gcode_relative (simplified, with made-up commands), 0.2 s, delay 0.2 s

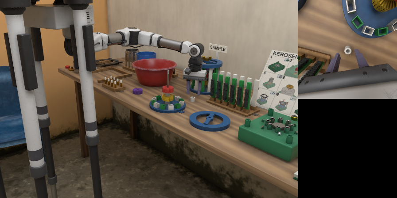R 656 -374 50, -1 1 -100, -22 98 1, 46. Base. Camera -674 -963 558, 78 51 -35, 55 -84 0

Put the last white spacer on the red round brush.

G91 G1 X-0.3 Y-0.1 Z-1.5
